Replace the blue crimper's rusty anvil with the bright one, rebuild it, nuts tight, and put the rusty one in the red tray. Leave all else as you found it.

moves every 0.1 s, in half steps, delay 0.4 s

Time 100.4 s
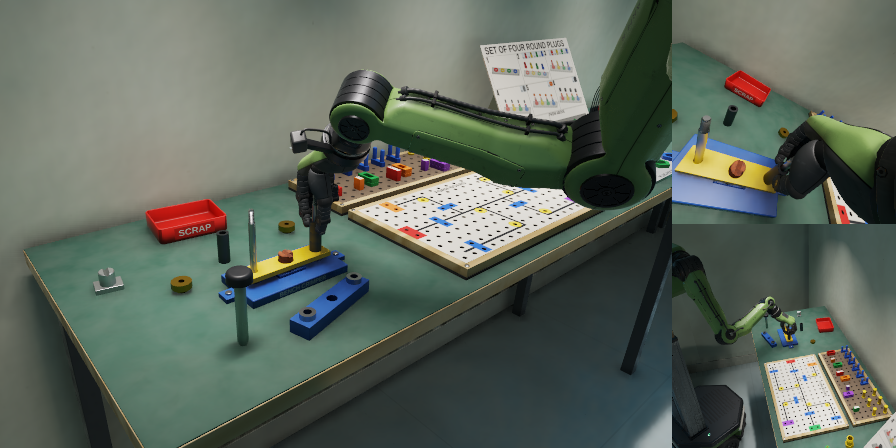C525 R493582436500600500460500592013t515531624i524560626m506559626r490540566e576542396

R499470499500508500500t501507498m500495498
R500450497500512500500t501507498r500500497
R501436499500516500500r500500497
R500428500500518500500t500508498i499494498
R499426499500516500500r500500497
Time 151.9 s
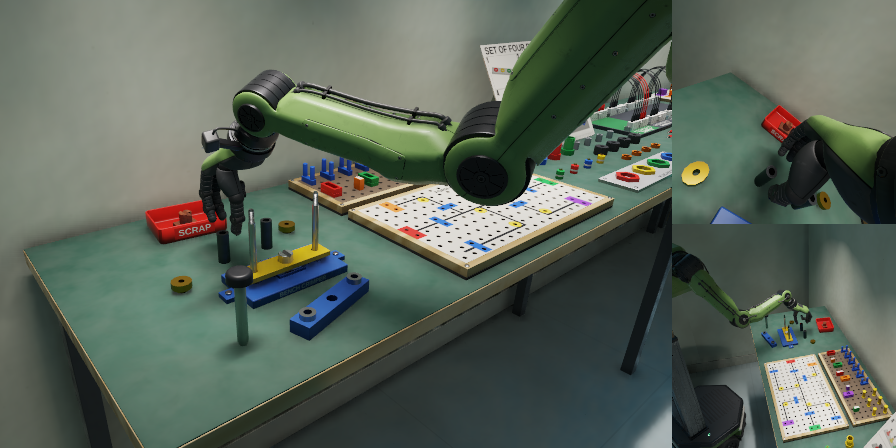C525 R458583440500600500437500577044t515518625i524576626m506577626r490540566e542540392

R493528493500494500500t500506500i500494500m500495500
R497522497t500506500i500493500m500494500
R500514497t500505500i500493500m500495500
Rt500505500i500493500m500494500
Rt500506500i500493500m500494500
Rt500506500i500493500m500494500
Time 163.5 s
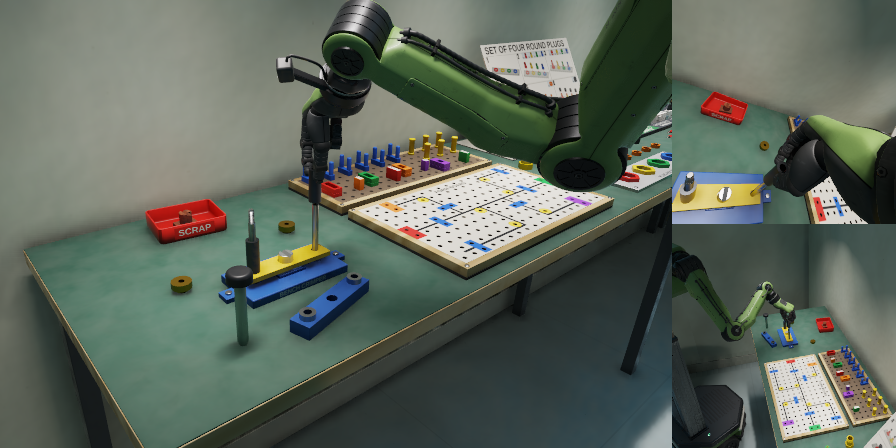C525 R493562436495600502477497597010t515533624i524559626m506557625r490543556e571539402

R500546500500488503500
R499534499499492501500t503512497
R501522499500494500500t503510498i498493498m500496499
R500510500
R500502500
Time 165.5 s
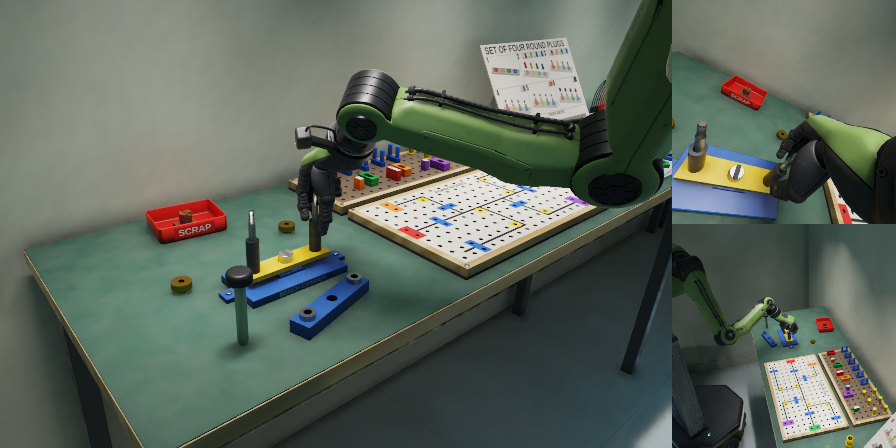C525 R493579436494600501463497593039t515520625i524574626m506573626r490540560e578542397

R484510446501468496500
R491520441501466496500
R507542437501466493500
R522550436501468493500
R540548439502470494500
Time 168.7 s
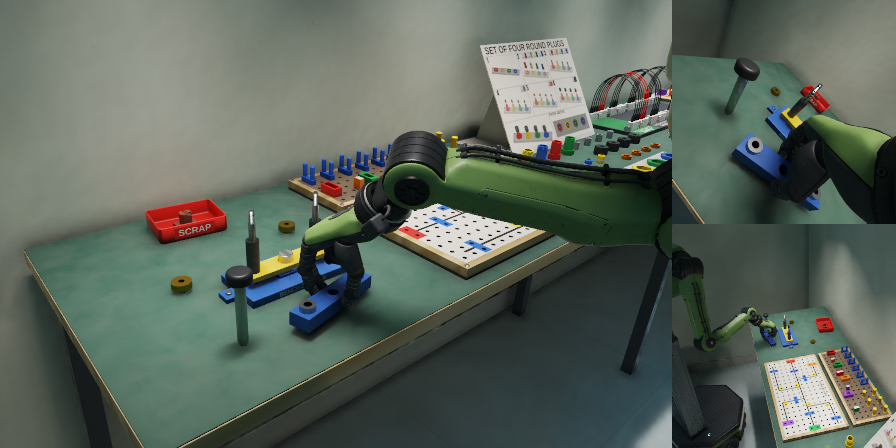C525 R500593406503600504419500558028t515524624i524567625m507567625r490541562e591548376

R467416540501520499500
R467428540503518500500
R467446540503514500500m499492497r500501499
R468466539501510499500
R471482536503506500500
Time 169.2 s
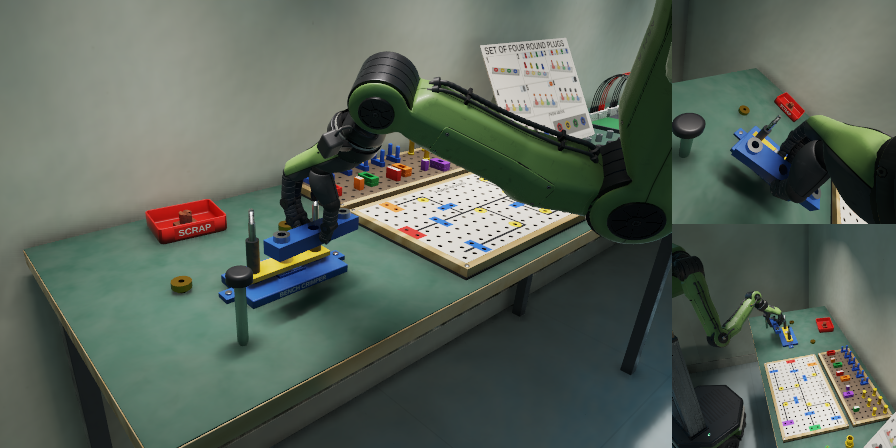C525 R492572415505600505430500571028t515524624i523567626m507567626r490541558e579547385

R479498527
R488506516
R496504507
hold
hold
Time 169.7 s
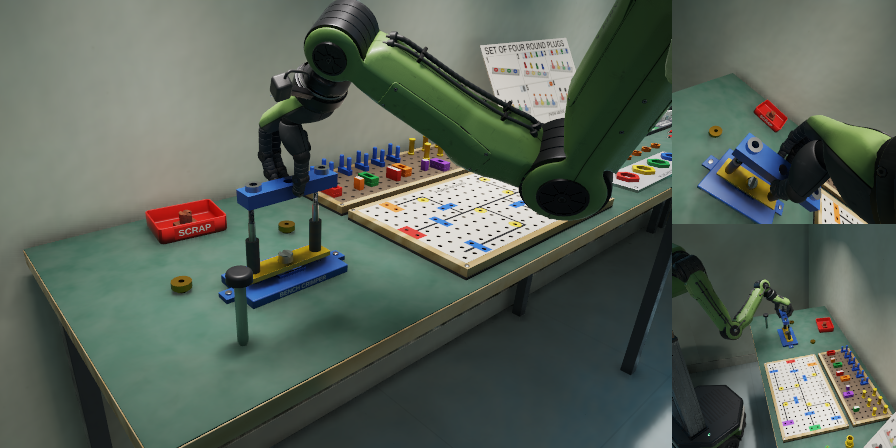C525 R483561425505600506437498578027t515524624i523567626m506566625r490542556e564544393

hold
hold
R499498499
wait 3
R499502499501496499500
R499506499503492497500
R500510497
R500510497500498500500
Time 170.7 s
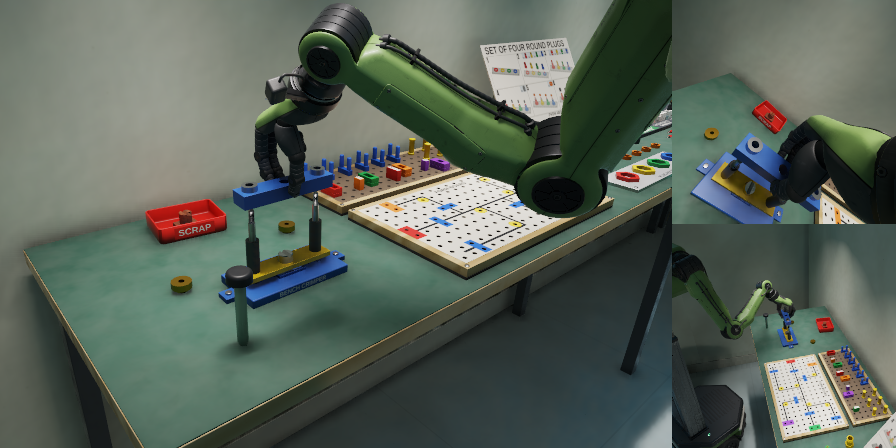C525 R482563427505600507437498578027t515524624i523567626m506566625r490542556e563544394

R500512500
R500516500
R501516499499500501500
R501514499
R499512499
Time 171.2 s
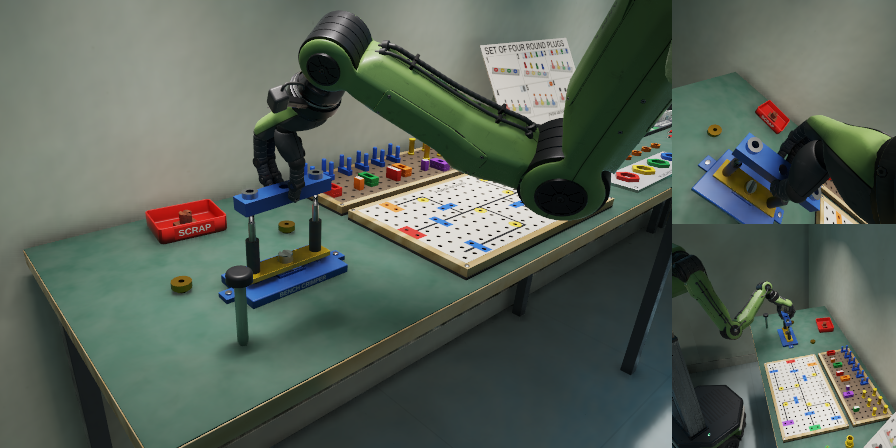C525 R482565427506600508434498575027t515524624i523567626m506566625r490542556e563545393

R499512499499500499500
R500514500
R500516500499500501500
R501520499
R501516499
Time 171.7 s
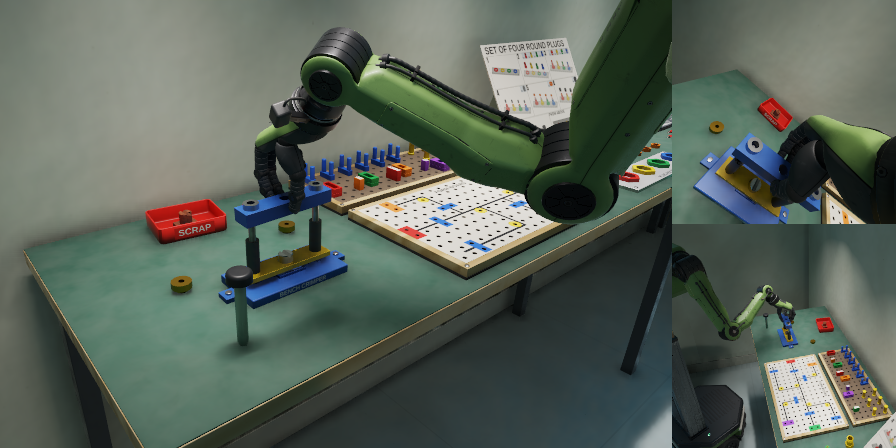C525 R482569427505600507434498575027t515524624i523567626m506566625r490542556e565545392

R501514499
R500512497499500499500
R500506497
hold
hold
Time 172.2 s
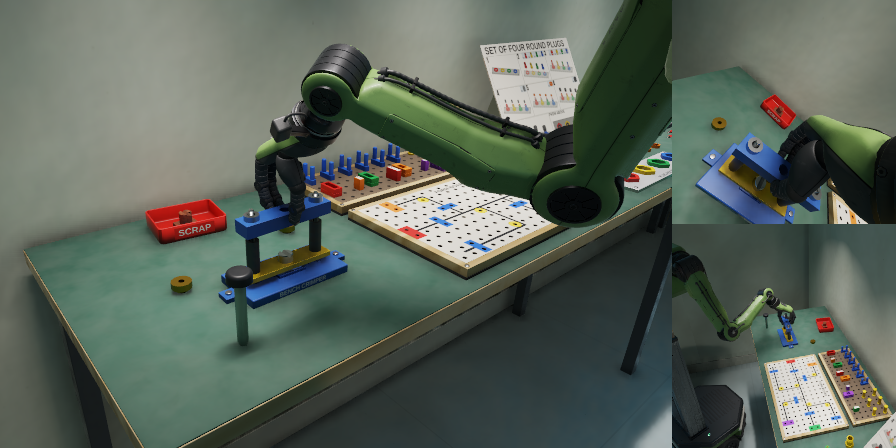C525 R482574427505600506434499575027t515524624i523567625m506566625r490542556e566546391

hold
R501500499t500506499i500497499m500496499
Rt501500500i500499500m500499500
R501500499t500498500i500502500m500501500
Rt500497500i500503500m500503500
Rt500496500i500504500m500504500
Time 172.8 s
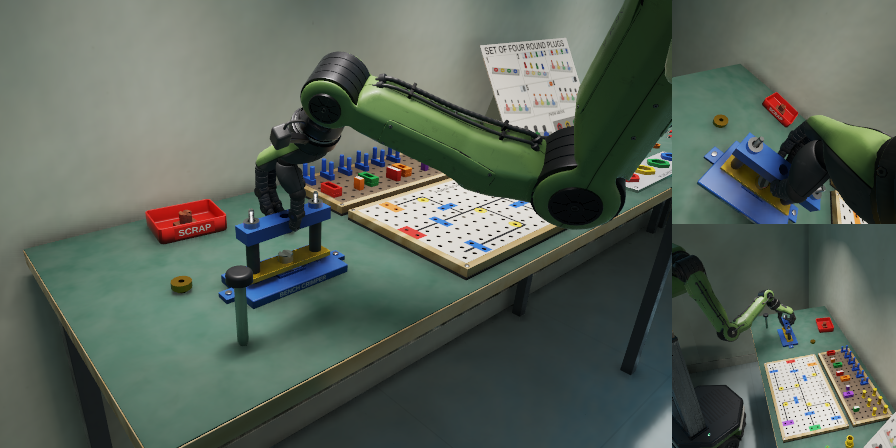C525 R482576427506600505434500575027t515525624i523567626m506567625r490542556e566546390

R499498499i500505500m500506500r500499502
R499490499500502500500t500498500r500499505
R500480500i500502500r500498506
R500476500501504501500r500499506
R500478500r500499505
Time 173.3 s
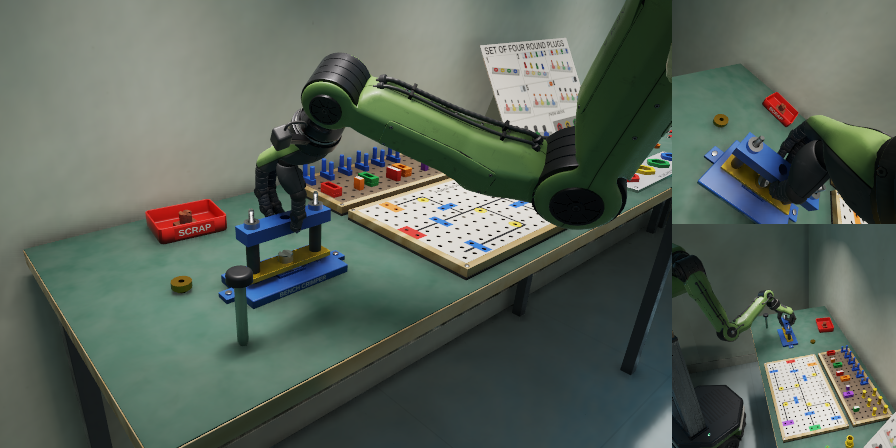C525 R482576427506600505434500575034t515521624i524571626m506570626r490542556e566546390

R500486500500502500500m500499499
Rr500500502
hold
hold
Rt500499500i500501500
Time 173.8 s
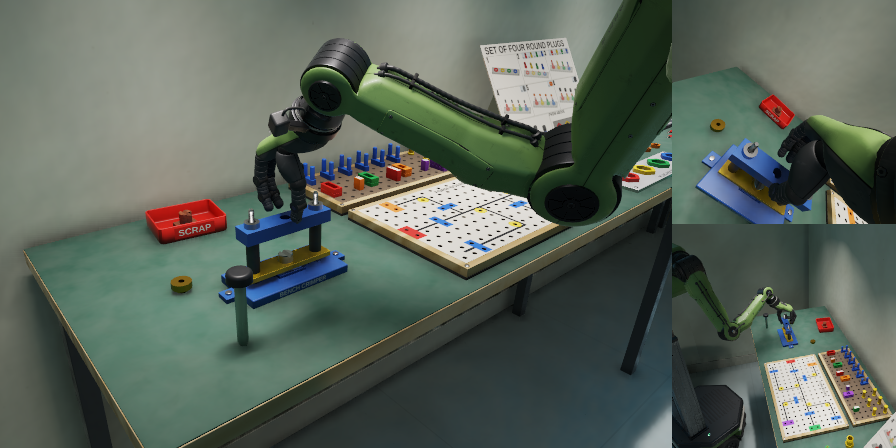C525 R482571427505600505436499577040t515520624i524574626m506575626r490540564e565545392

Rt500493501i499509501m500492496
Rt500482501i496521501m499478480
Rt500473500i495527499m500471461
Rt500475498i494522497m501479456
Ri495512496m501492471
Rm501498489
Rm500500496
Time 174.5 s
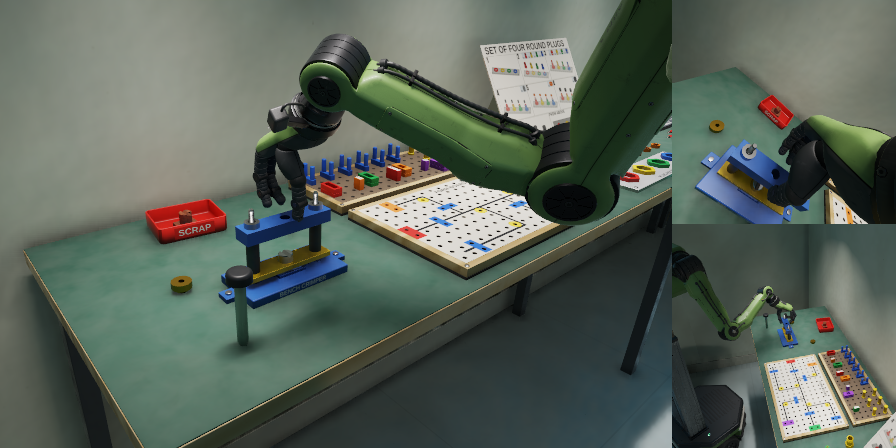C525 R482571427505600505436499577046t515513625i523583627m506564619r490540566e565545392

hold
hold
hold
hold
hold
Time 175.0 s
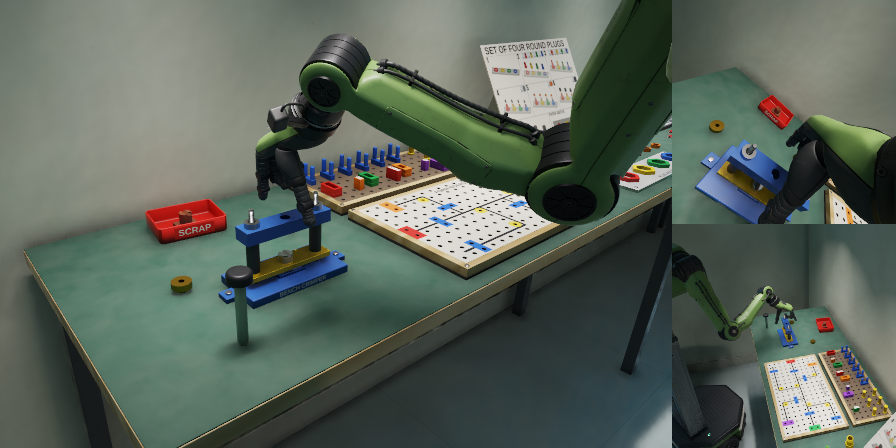C525 R482571427505600505436499577069t515488623i516602625m506543576r490540566e565545392

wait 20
R496490499t500512501i500493500
R490480496t500516501i500489500
R476484494499496501500t500515501
R461496490499492501500t500512500i500489500
R442502487497486503500t500513500i500487500
R427506483497482503500t500512500i500487500
R422504482497482503500t500507500i500494500m500500499
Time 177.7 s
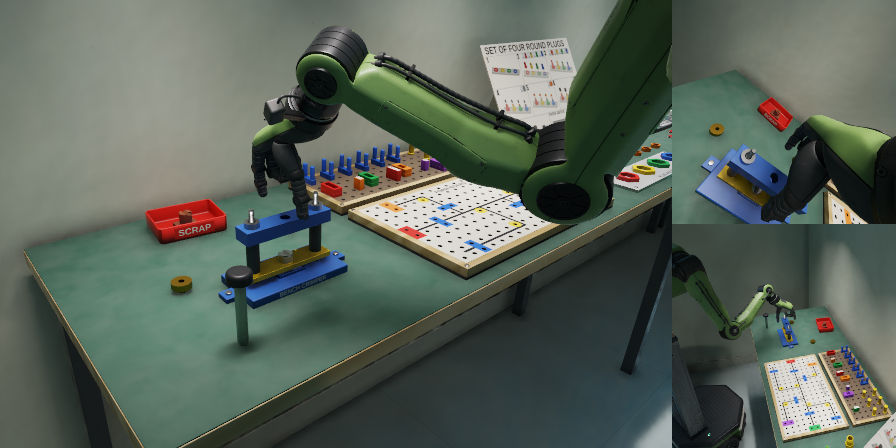C525 R481568426505600505436499577053t515500624i516593625m506543575r490540566e563545392

R428504482497484503500t502526495i502477495m500500497r500500498
R437510484497488503500t509551485i505459485r500500497
R450526490499490501500t508560472i507449473m500500497
R461544492499490501500t499483503i498518504m500500502r500500502
R470558492499492501500
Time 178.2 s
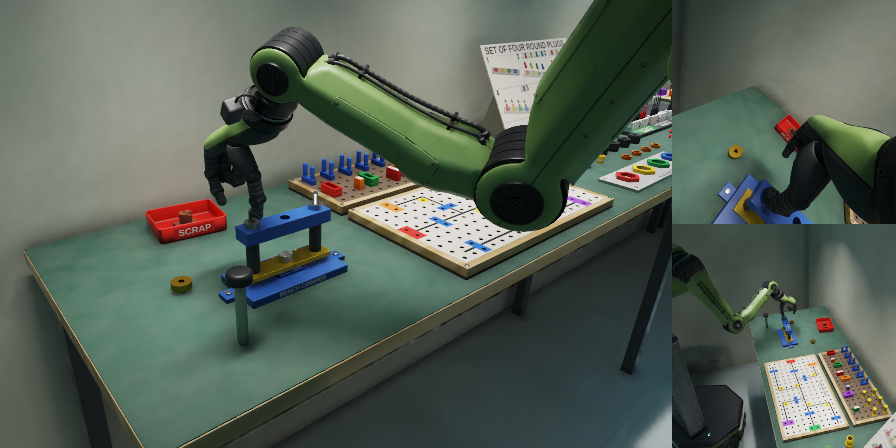C525 R464569422503600502426501567040t510506624i516578625m506543574r490540566e550545387

R473570492497492503500i497526507
R471574493500492503500
R476560494500494503500i499503500
R486542495499496501500
R494522498
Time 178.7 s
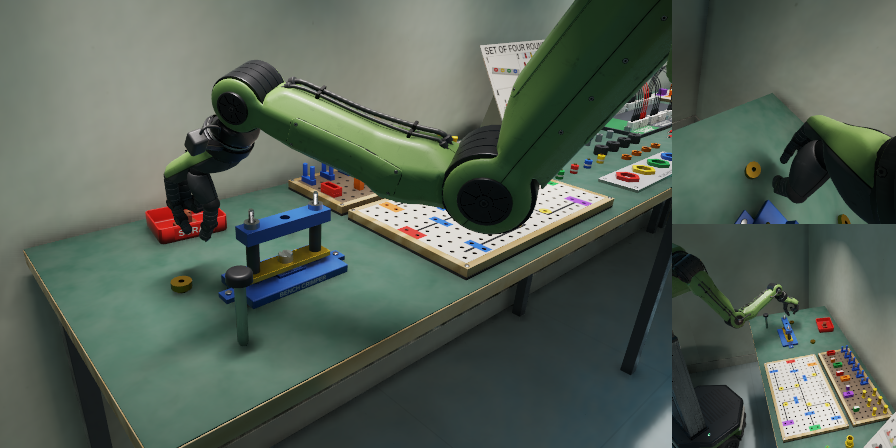C525 R452580419501600500419501559018t515524623i516571625m506543574r490540566e540544382

Ri500499500
hold
hold
hold
R496510496500498500500t500505500i500495500
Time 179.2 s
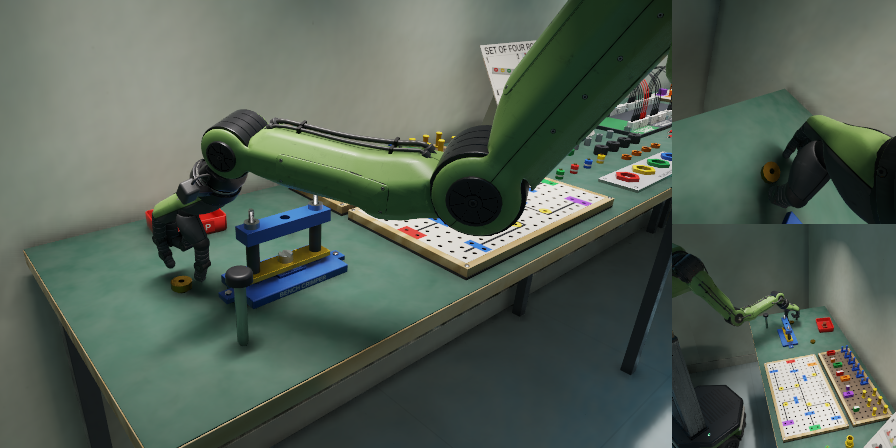C525 R447592418500600500417500556029t515517624i515577625m506543574r490540566e537543380

R492520491500496500500
R492522491500496500500i500495500
R497520497t500504500i500495500
R500512500i500495500
Rt500503500i500495500
Rt500504500i500495500
Ri500495500
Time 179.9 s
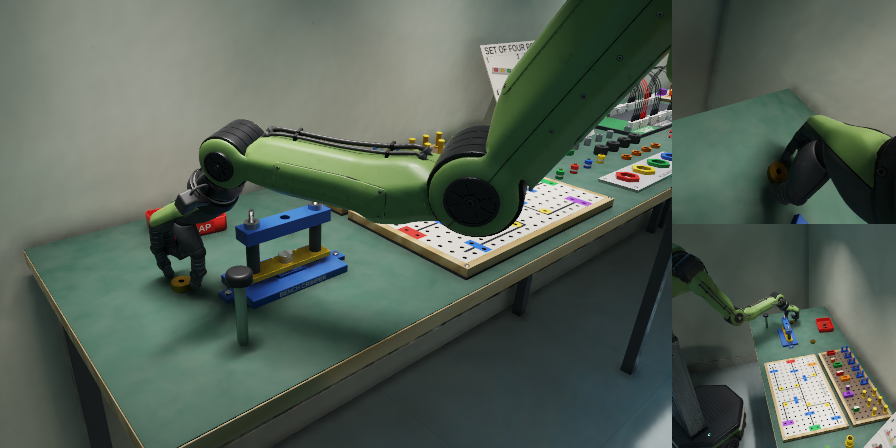C525 R446596417500600500416500554022t515521624i515572625m506543574r490540566e536543379

Rt500504500i500495500
Rt500502500i500497499
Rt501508498i501492497m500500498r500500498
R500498500t501513497i502487496m500500497r500500497
R500488500t501515496i502487496
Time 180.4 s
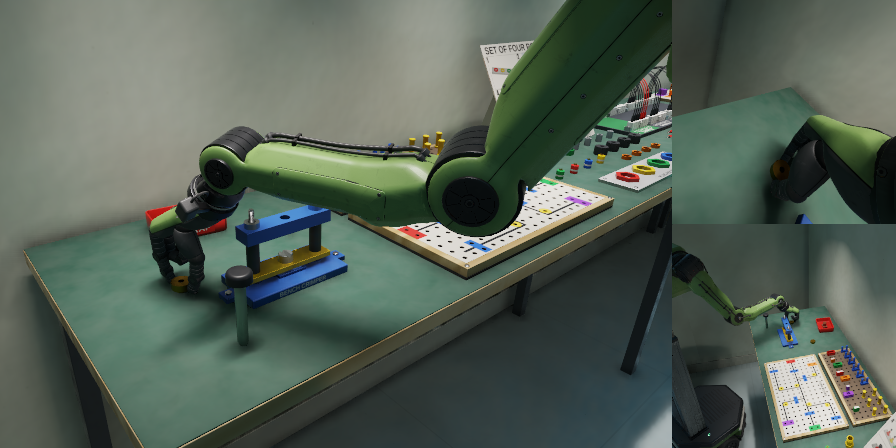C525 R446597417500600500416500554015t515525624i515566626m506543574r490540566e535543379

R503474500i502487496m500500497r500500497
R513458501500504500500i502487496m500500497r500500497
R526444501500506500500m500500497
R538432502500510500500m500500497r500500497
R548422503500512500500
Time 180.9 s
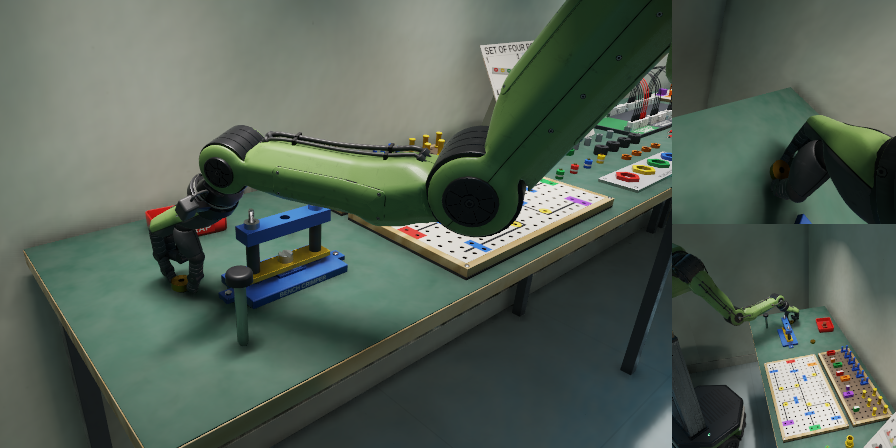C525 R446596417500600500416500554013t515526624i515564625m506544572r490540564e536543379

R553420504500514500500m500500497r500501497
R551422503499516499500
R548434503499516499500m500500497r500501498
R544450502500514500500
R543468503500512500500
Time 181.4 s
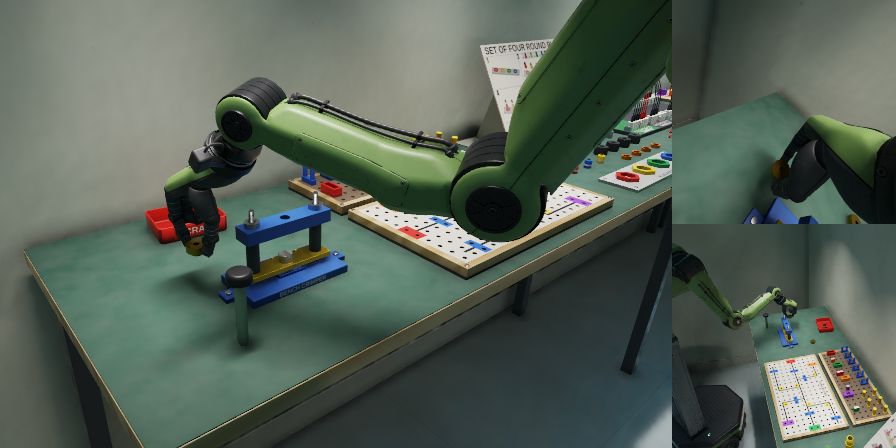C525 R454580418500600500420500560013t515526624i515564625m506544568r490540559e543545381

R540482503499512499500t502514496m500501498r500501499
R533496502499508499500
R520506502500504500500
R510506501
hold
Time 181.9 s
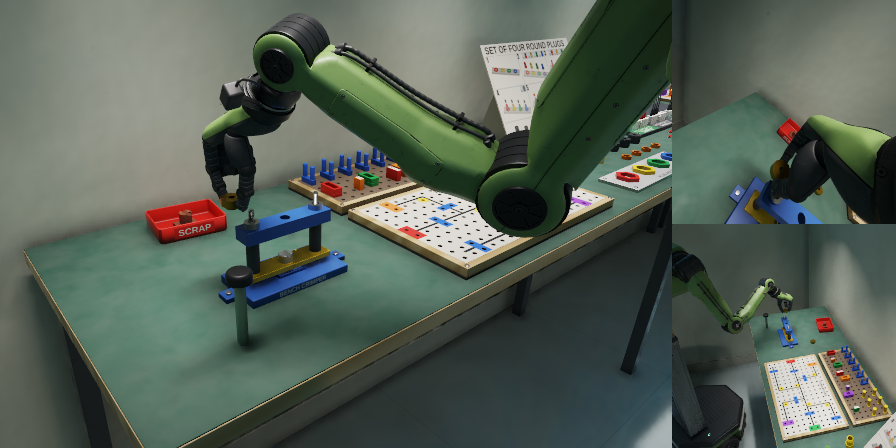C525 R467564418499600500428499570013t515526624i515564625m507544564r490541557e551546386

hold
R500500500499500499500
hold
hold
hold
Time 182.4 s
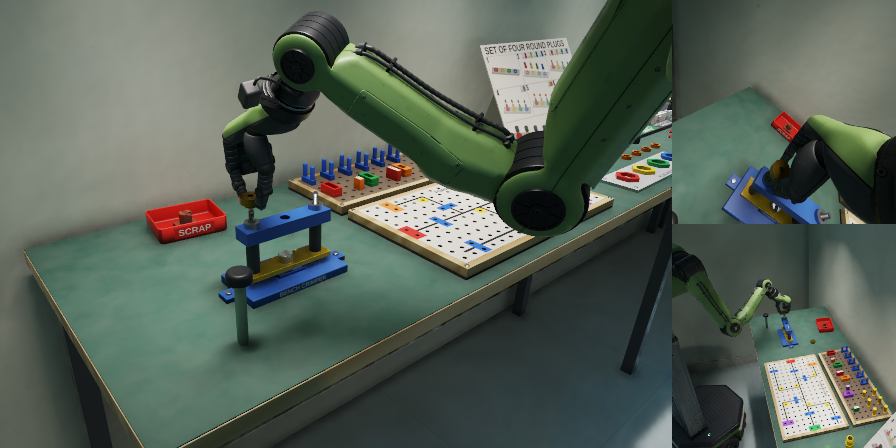C525 R472564419500600500432499573013t515526624i515564625m507545563r490542556e555546387

R499502499497504500500
R500504500496506502500
R500506500
R500506500
R500508500
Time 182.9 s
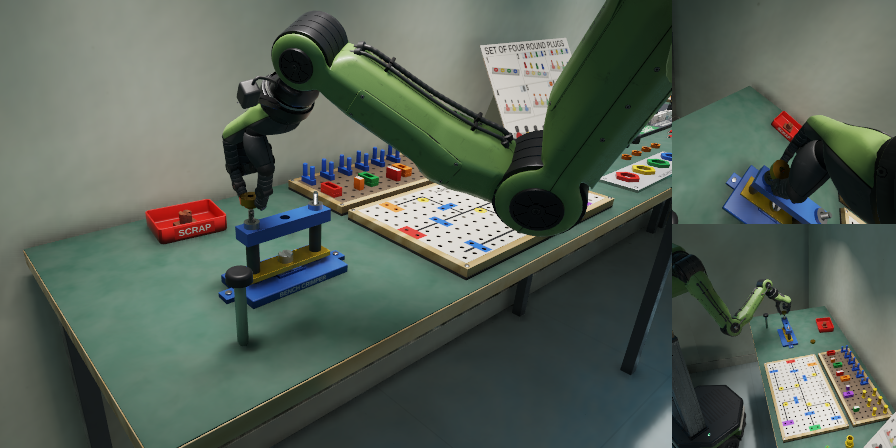C525 R472565419500600500432500573013t515526624i515564625m507545563r490542556e555546387

R500508500
hold
hold
hold
R500508500t502507499i501493499
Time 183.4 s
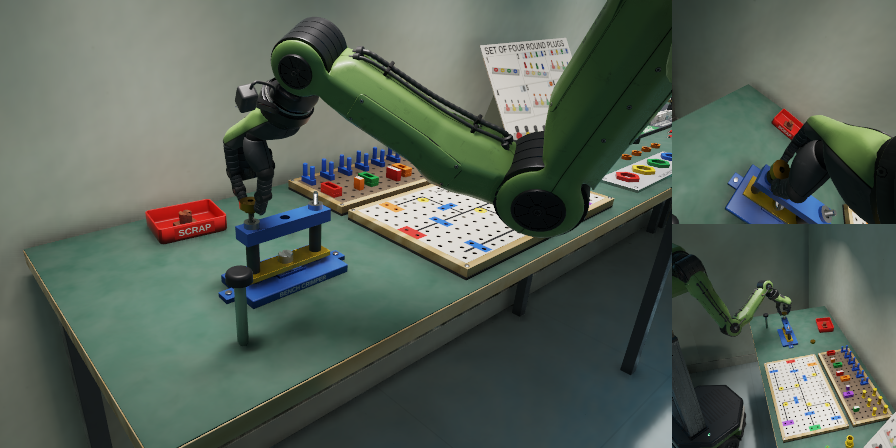C525 R472567419500600498434501575013t515526624i515564625m507545563r490542556e555547386

R500512500t500499500i500499500
R501510499t500498500i500501500
Rt499497500i500502500
R499502499500500500500t500497500i500503500
R499500499t500495500i500507500m500499503r500499502
Rt500497500m500499507r500499505
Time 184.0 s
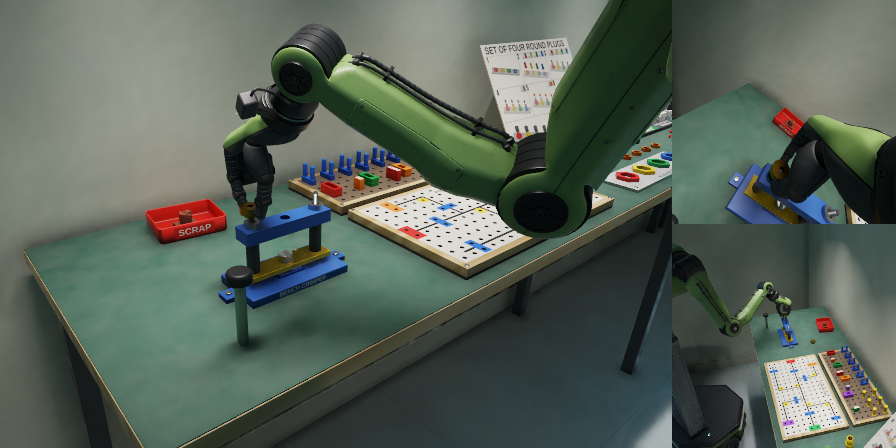C525 R472568419499600498434501575014t515525624i515565626m507545563r490542556e556547386

R500498497500498500500m500499509r500499505
R495498482503488500500i500502500m500499507r500499506
R490498469504478498500m500500505r500499505
R502498480503488500500r500499504
R517500502501502501500
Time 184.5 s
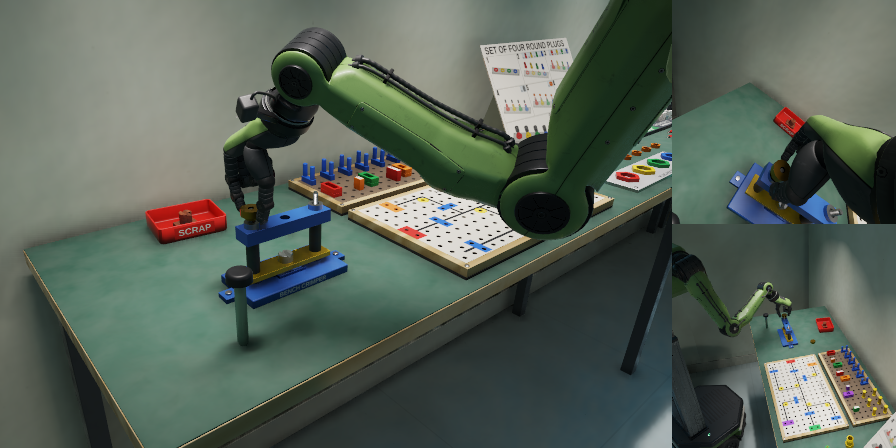C525 R472569418499600498433501575022t515520624i515572626m507544565r490542558e556547386

R528502517500512500500r500500501
R535502518499514499500m500500501r500500501
R544502502499510499500
R548500479500502500500i499494499
R532500448500488500500i500492499
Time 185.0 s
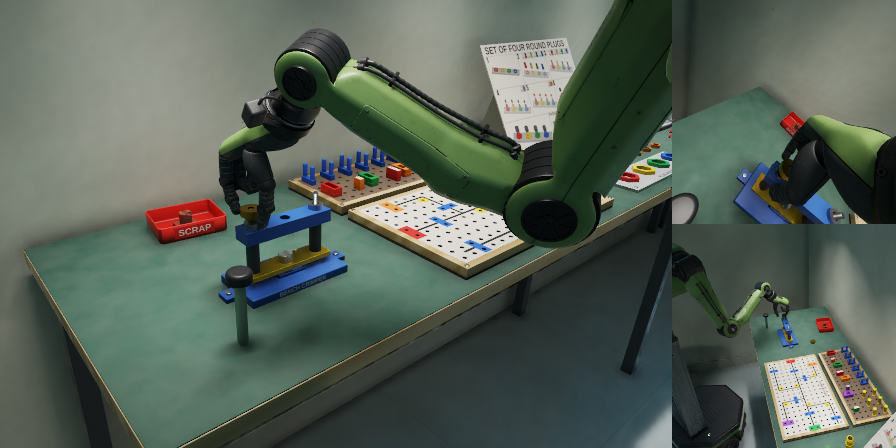C525 R472568415500600500428499569024t515520624i515574626m507543573r490540565e557548384

R504500432500474500500i501491499
R457500464500478500500
R426502512i501500500
R449502540499506499500i500502500
R491500546499516499500
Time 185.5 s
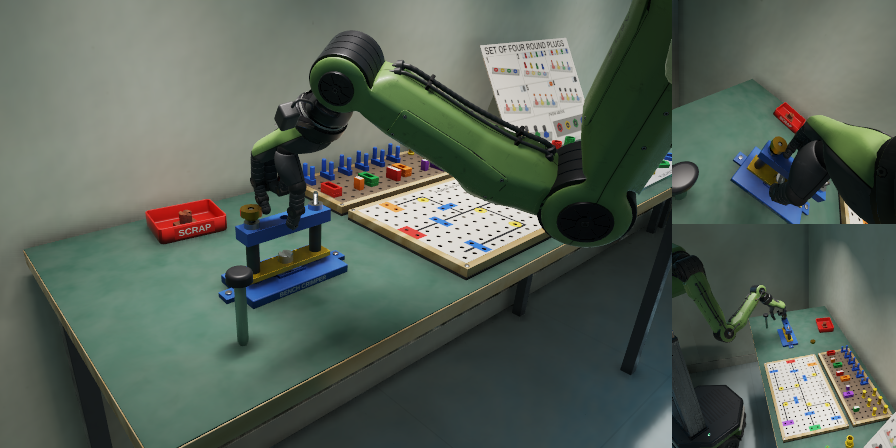C525 R482569413500600500430500571025t515520624i514576625m507543574r490540566e567549383

R524498537500518500500
R537498525501516501500
R547500504500512500500
R550500480500504500500i500495500
R534500450500486500500i500493500
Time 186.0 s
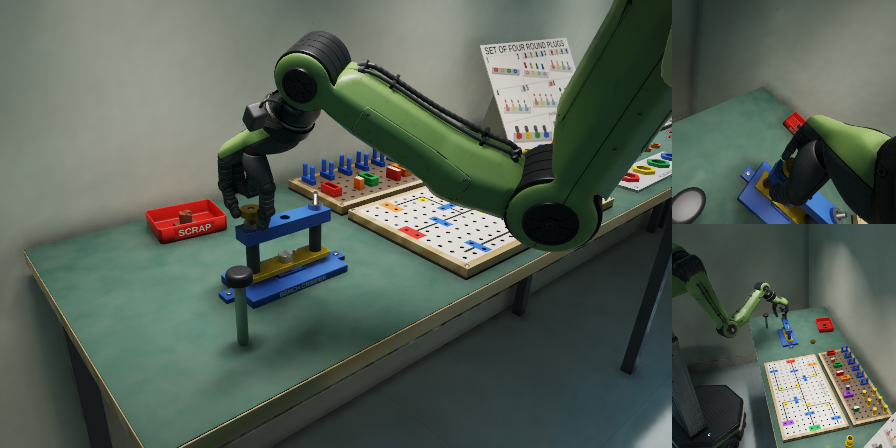C525 R472569414500600500427501568023t515520624i516573625m507543574r490540566e557548383

R506500430500474500500i501492500
R457500462500478500500i502493500
R427502510i501499500
R449502540499506499500i500501500
R494500546500516500500i500502500
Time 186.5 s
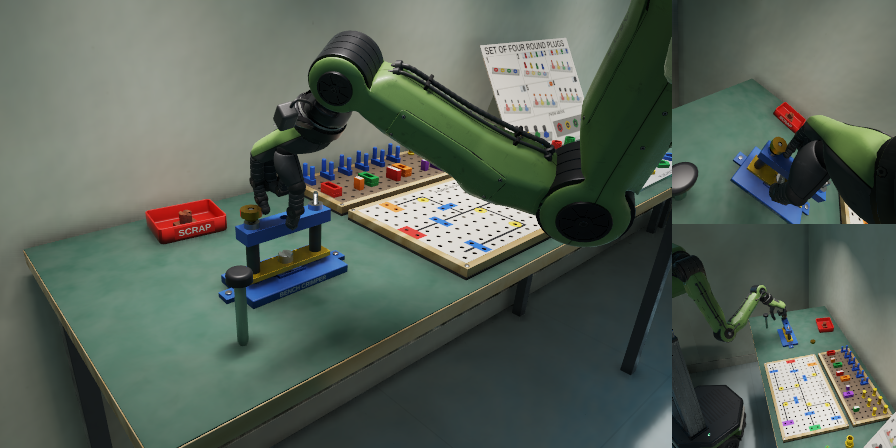C525 R482569413500600500430500571025t515520624i513577625m507543574r490540566e567549384

R524498537501518501500i500502500
R535498523500516500500
R546500503500512500500
R550502480500504500500i499494499
R535502448500486500500i500492499
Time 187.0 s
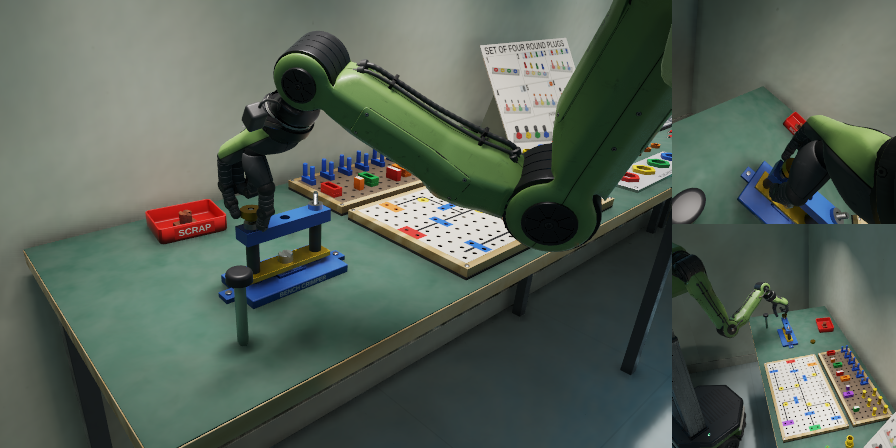C525 R472569414500600500427500568023t515520624i515573625m507543574r490540566e557548383

R506500430500474500500i501491499
R458498460500478500500i502493500
R427500510i500499500
R449502540500506500500i500502500
R493502547500516500500i500503500
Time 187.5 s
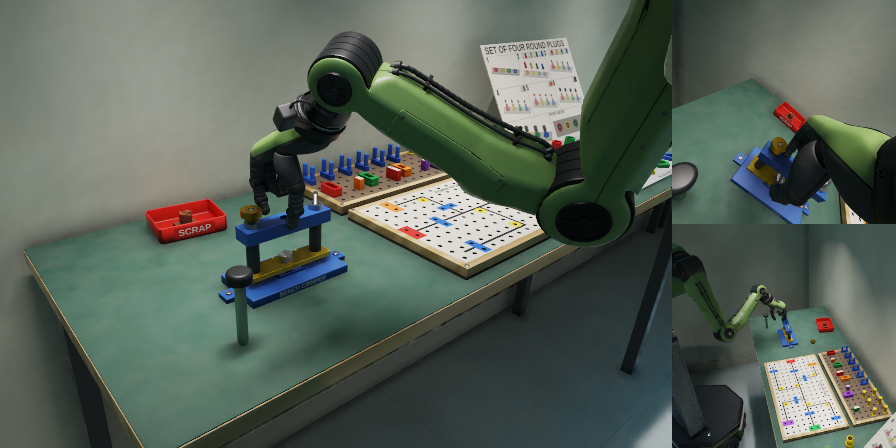C525 R482569413500600500430500571025t515520624i513577625m507543574r490540566e567549383

R524498537500518500500
R537498522500516500500
R546500503500512500500i499497500
R550502480500502500500i499494500
R535500448500486500500i500492500
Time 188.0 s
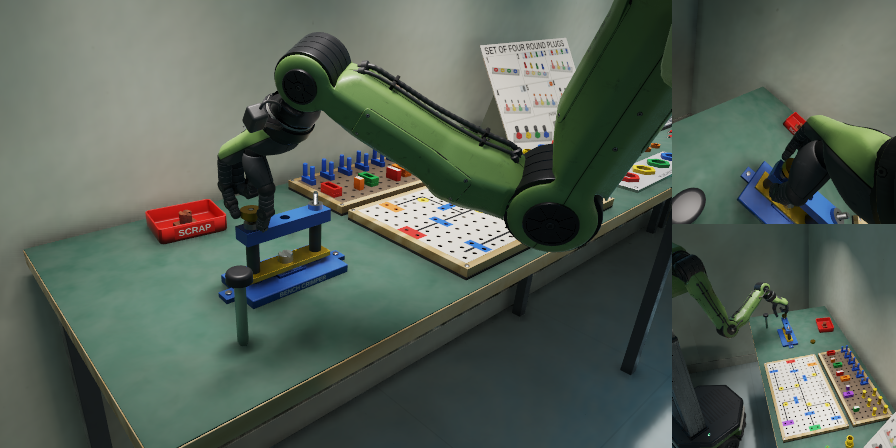C525 R472569414500600500427500568024t515520624i515574625m507543574r490540566e557548383

R506498430500474500500i501491500
R457498462500478500500i502493500
R427502510i501499500
R450502541499506499500i500502500
R494502546500516500500
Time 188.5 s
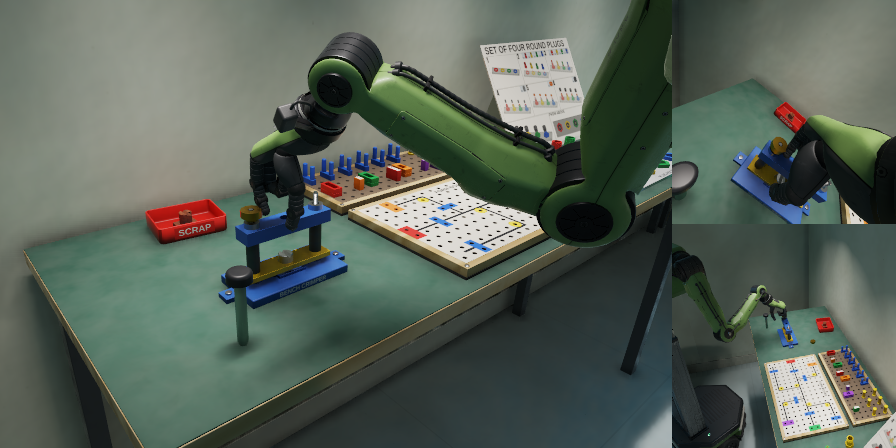C525 R482569413500600500430500571025t515520624i513577625m507543574r490540566e567549383

R525498535500518503500
R537498522500516500500
R546500503500512500500
R548502481500502500500i500494499
R534502450500486500500i501492499
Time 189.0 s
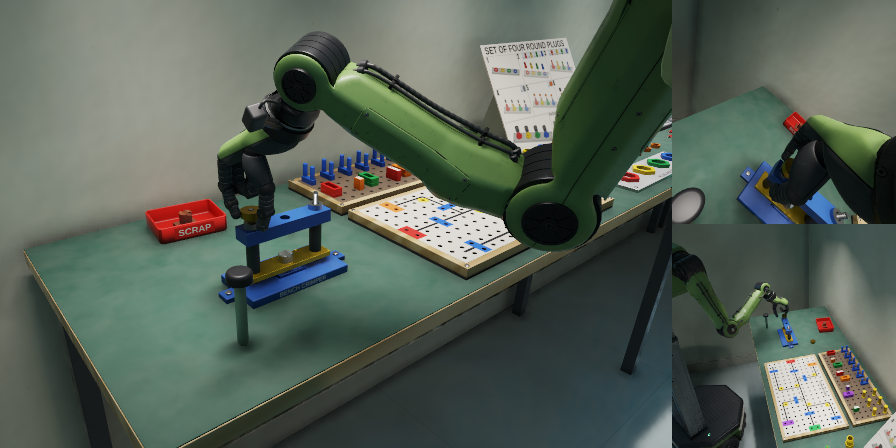C525 R472569414500600500427500568024t515520624i515574626m507543574r490540566e557548383

R506498430500474500500i501491499
R458498460500478500500i502493499
R427502510i500499500
R449502540499506499500i500502500
R494502546499516499500i500503501
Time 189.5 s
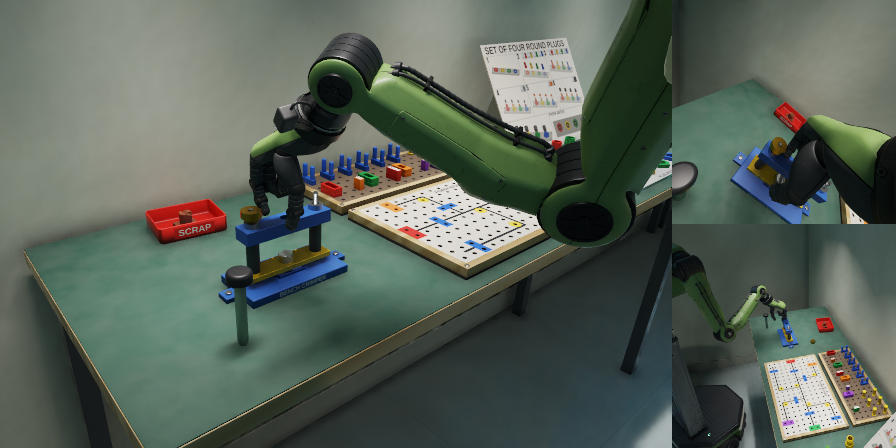C525 R482570413500600500430500571025t515520624i513577625m507543574r490540566e567549383

R524498537500518500500
R535498523501516501500
R546500503501512501500
R550502486500506500500
R541500483i500493499
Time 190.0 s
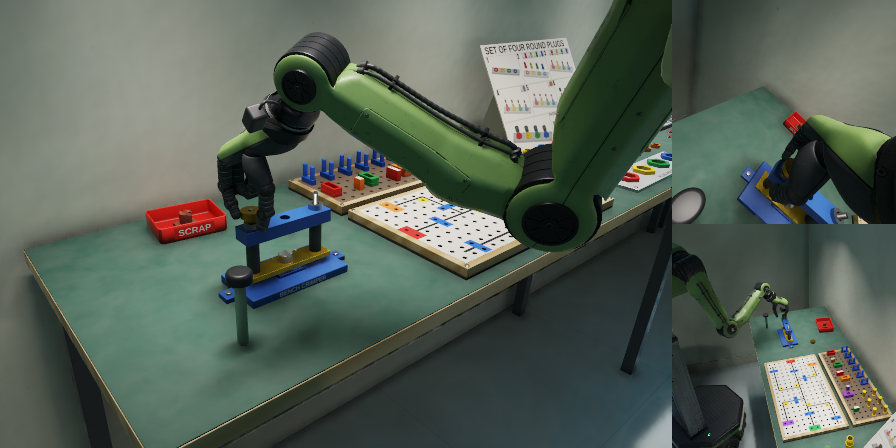C525 R472570414501600500427501568023t515520624i515574625m507543574r490540566e557548383

R521500492500502500500i500492499
R487500518500506500500i500498500
R461502538i500501500
R448500523500496500500
R449500495500486500500i500501500
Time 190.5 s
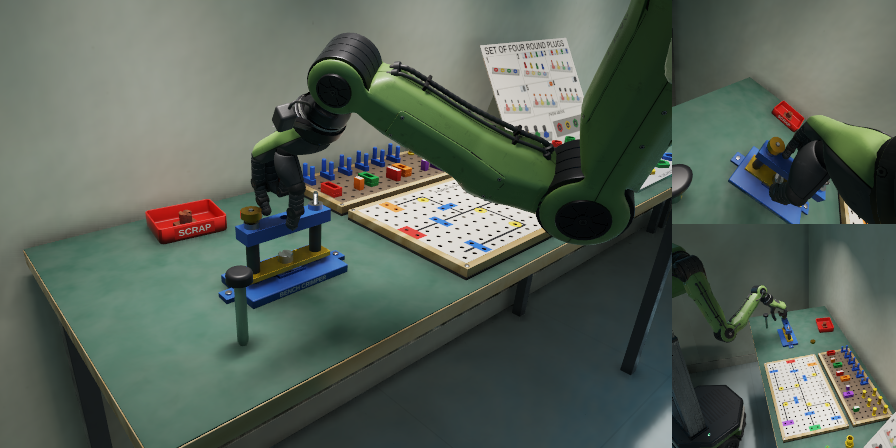C525 R482569415500600500433500574024t515520624i515575625m507543574r490540566e567548385

R469498486
R491498495500496500500
hold
hold
hold
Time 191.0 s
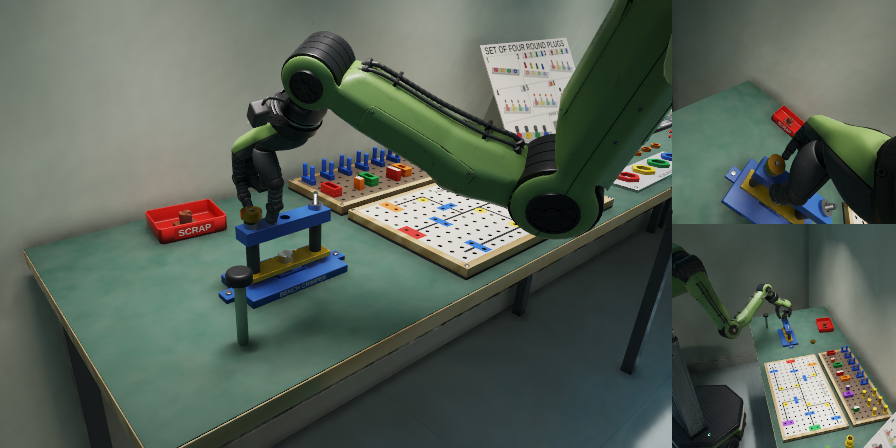C525 R473570419500600500432500573024t515520624i515574625m507543574r490540566e558547386

hold
R493500481500492500500
R488500468500486500500
R500500482
R517500502500504500500
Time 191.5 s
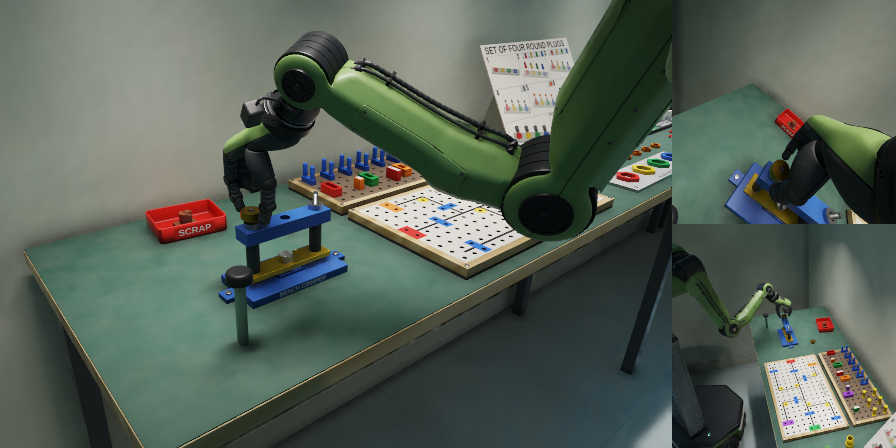C525 R472570419500600500430500572024t515520624i515574625m507543574r490540566e557547385

R529502515500512500500
R535502518500514500500
R546502503499512499500i500496500
R548500479499504499500i500494500
R531498447500486500500
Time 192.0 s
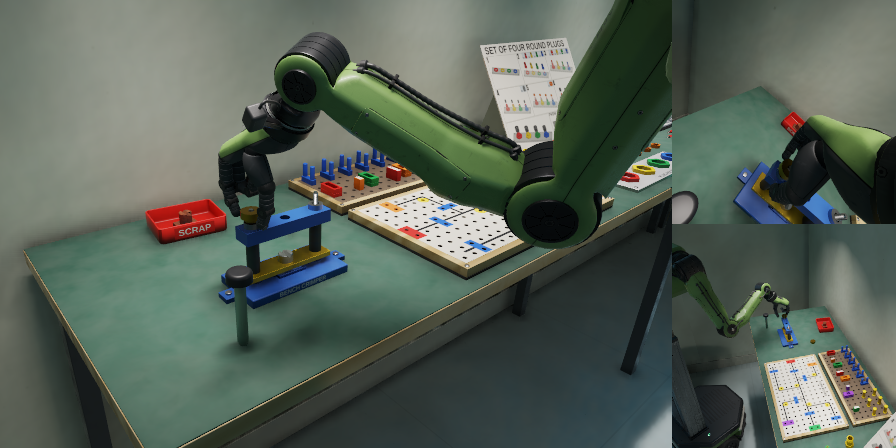C525 R472569415500600500427500569024t515520624i515574625m507543574r490540566e558548383

R501500432500474500500i501492499
R457500464500478500500i501496499
R427502513i500501500
R449502540499506499500
R491500546500516500500
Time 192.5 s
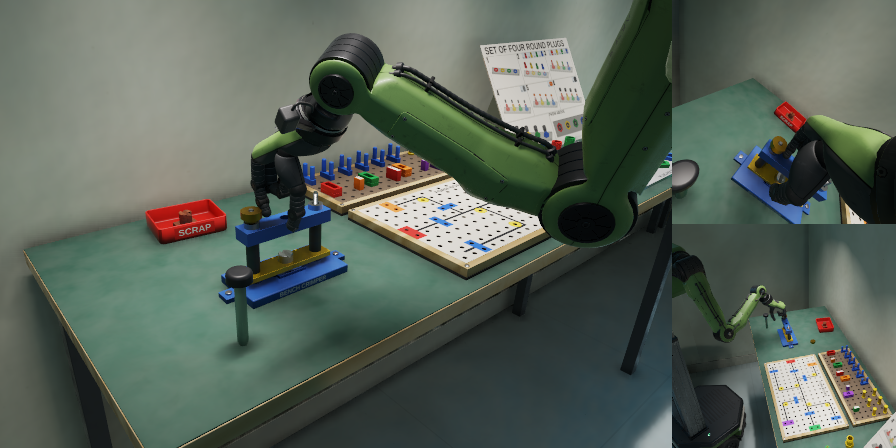C525 R482570412500600500429500571024t515520624i514575626m507543574r490540566e567549383

R524498537501518501500
R535498523500516500500
R546500503500512500500
R549502487500506500500i500494499
R534502495500506500500i501492499
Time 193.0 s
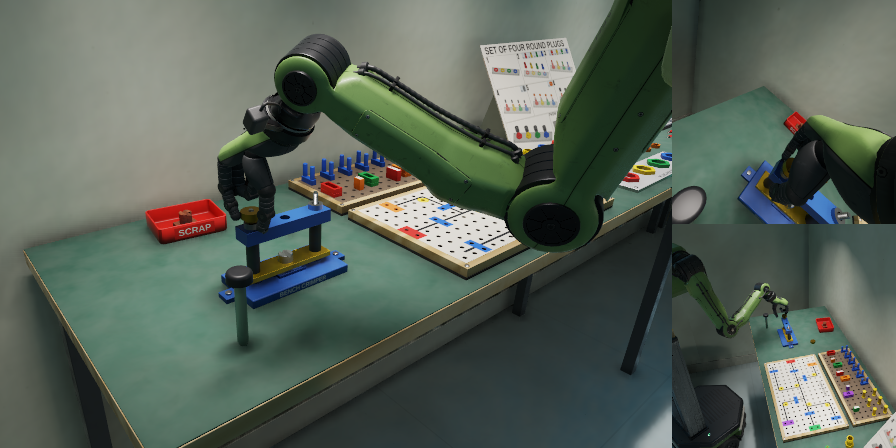C525 R472570414500600500427500568024t515520624i515574626m507543574r490540566e558548383

R507500514500508500500i501492499
R464500535i500499500
R432500544
R425500509500486500500i500502500
R443498465500474500500i500501500
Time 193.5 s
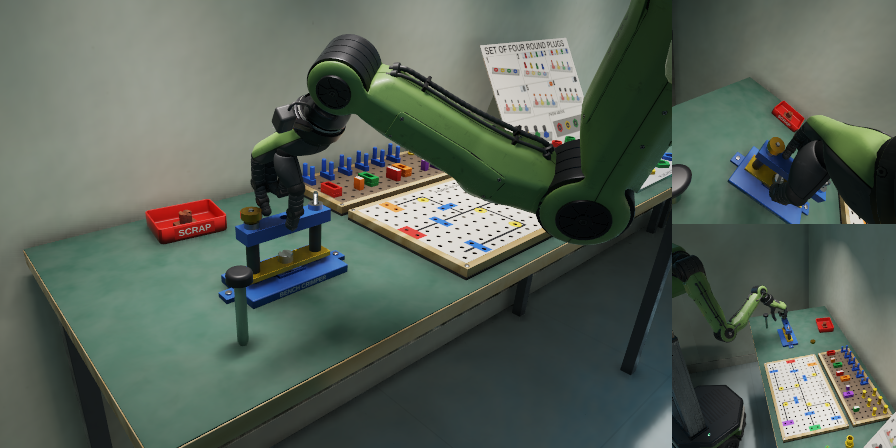C525 R482570416500600500434500575024t515520624i515574625m507543574r490540566e567548386

R485496447501478501500
R524498457t505507500
R549502498500510500500t502502500
R552500538500524500500
R517502550499522499500t499499500
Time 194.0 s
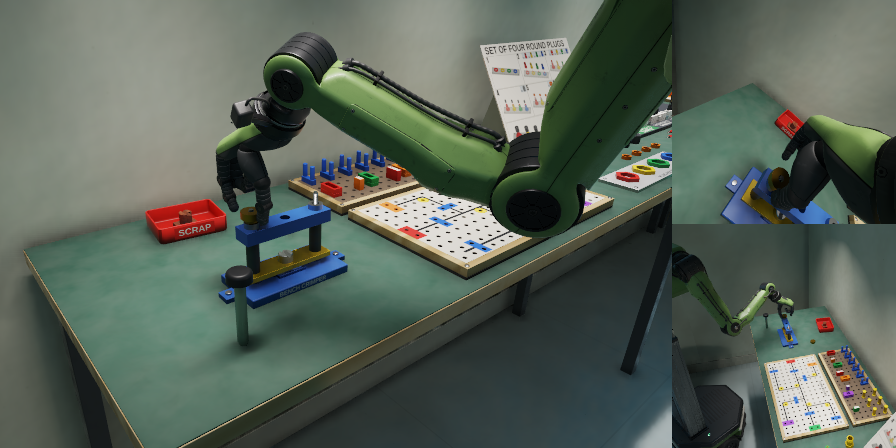C525 R468570419501600500428501570029t511514624i515573625m507543574r490540566e553547385

R478502540
R451498502500490500500
R450500463500476500500
R483498450501478501500t504503500
R523498459t505506500
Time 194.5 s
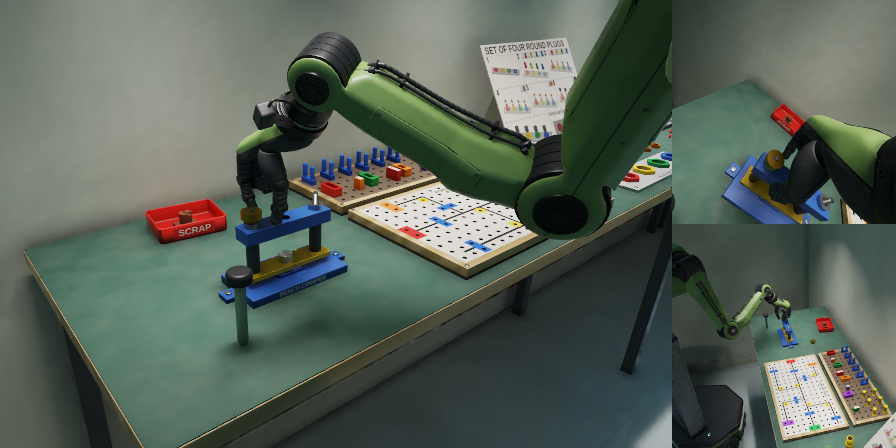C525 R476570420500600500434500575024t516520624i515574625m507543574r490540566e560547387

R551500497500510500500t502502500
R550500537500526500500
R516502551500522500500t499500500
R477502541500510500500i500495500
R451498502500490500500i500499500
